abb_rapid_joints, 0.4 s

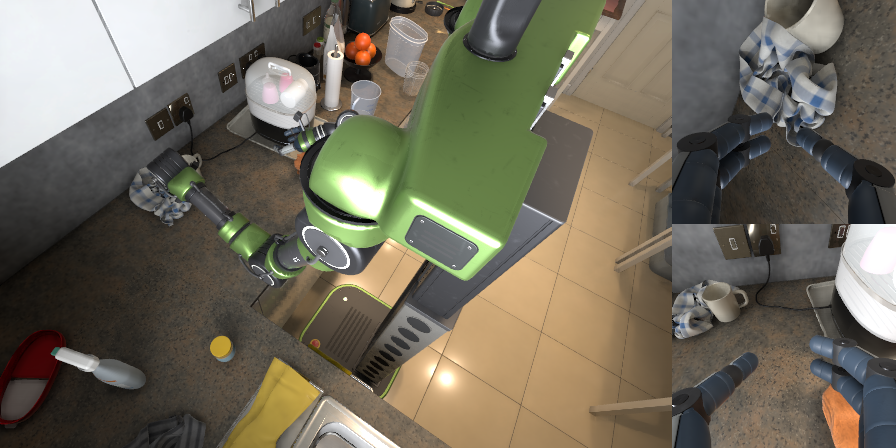R joints -3 -19 137 41 -67 74, 498 -138 1131, 82 0 -57, 0 -100 0, 45, tips 0 -32 145, 12 31 146, -12 31 146. L joints -3 20 92 13 -107 22, 679 173 1044, 67 0 -74, -70 -34 -63, 21, tips 0 20 145, 12 -18 147, -12 -19 147. Torso joints 759. Base. Camera -16 473 1903, 23 -49 -84, -84 -54 9
T_ROB_R: MoveAbsJ [-3.1,-19.2,136.9,41.1,-67.4,73.7], vmax, fine, tool0;
T_ROB_R: g_MoveTo 45.4;
T_ROB_R: Set_thumb [0.0,-31.7,145.4];
T_ROB_R: Set_index [11.5,30.8,146.4];
T_ROB_R: Set_middle [-11.5,30.7,146.3];
T_ROB_L: MoveAbsJ [-2.6,20.3,91.6,13.3,-107.1,22.0], vmax, fine, tool0;
T_ROB_L: g_MoveTo 21.4;
T_ROB_L: Set_thumb [0.0,19.9,145.4];
T_ROB_L: Set_index [11.5,-18.5,146.8];
T_ROB_L: Set_middle [-11.5,-18.8,146.8];
Set_torso [759.0];
Set_base [0.0,0.0,0.0];

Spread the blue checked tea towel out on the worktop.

T_ROB_R: g_MoveTo 45.6;
T_ROB_R: Set_thumb [0.0,-31.6,145.4];
T_ROB_R: Set_index [11.5,30.7,146.4];
T_ROB_R: Set_middle [-11.5,30.5,146.3];
T_ROB_L: MoveAbsJ [-4.0,28.2,75.6,1.9,-105.0,7.1], vmax, fine, tool0;
T_ROB_L: g_MoveTo 21.9;
T_ROB_L: Set_thumb [0.0,20.2,145.5];
T_ROB_L: Set_index [11.5,-19.1,146.9];
T_ROB_L: Set_middle [-11.5,-19.1,147.1];
Set_base [0.0,-0.1,0.0];
